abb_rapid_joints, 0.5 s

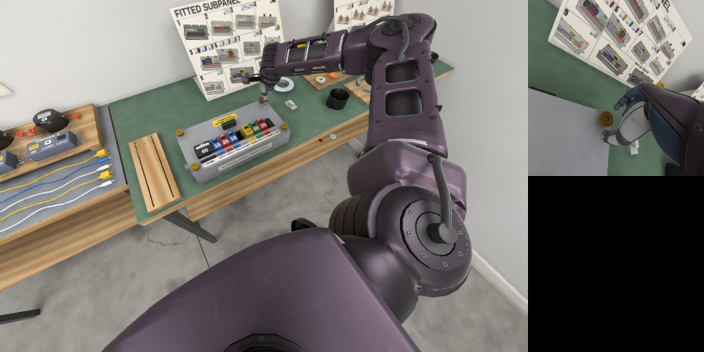R joints 101 52 -121 87 60 -51 73, 597 -315 936, 0 0 -100, 93 -37 0, 26, tips 12 12 104, 13 66 105, 6 37 62, -9 33 56, -18 33 50. Torso joints 672. Base. Camera 108 -34 1374, 41 -23 -88, -50 -87 0
MoveAbsJ [100.8,52.3,-120.8,87.0,59.8,-50.9,73.2], vmax, fine, tool0;
g_MoveTo 26.4;
Set_thumb [11.8,12.3,104.0];
Set_index [12.9,65.5,105.1];
Set_middle [5.5,36.9,62.2];
Set_ring [-8.6,33.5,55.7];
Set_little [-18.1,32.8,50.1];
Set_torso [672.1];
Set_base [0.0,0.0,0.0];

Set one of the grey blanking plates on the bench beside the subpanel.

MoveAbsJ [96.5,63.0,-113.9,68.0,99.8,-37.7,-0.3], vmax, fine, tool0;
g_MoveTo 26.6;
Set_thumb [11.3,12.3,104.1];
Set_index [13.1,66.2,105.4];
Set_middle [5.5,36.7,61.6];
Set_ring [-8.6,33.5,55.3];
Set_little [-18.0,32.9,49.5];
